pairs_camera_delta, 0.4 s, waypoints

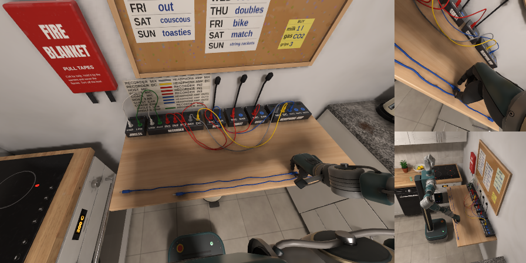R 410 167 604, 18 59 79, -11 -78 61, 6, tips 15 32 124, 15 62 125, 6 43 74, -10 40 66, -22 39 59. Base. Head -7 52. Camera 1528, 0 -62 -78

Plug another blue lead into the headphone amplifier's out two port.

position x=+0 y=+7 z=+7 rotation rx=+0.0 ry=+0.0 rz=-0.1 thumb thumb_x=+0 thumb_y=+0 thumb_z=+0 index index_x=+0 index_y=+1 index_z=+0 middle middle_x=+0 middle_y=+0 middle_z=+0 ring ring_x=+0 ring_y=+0 ring_z=+0 little little_x=+1 little_y=+0 little_z=-1 | base forward=+0 left=+0 turn_left=+0.0
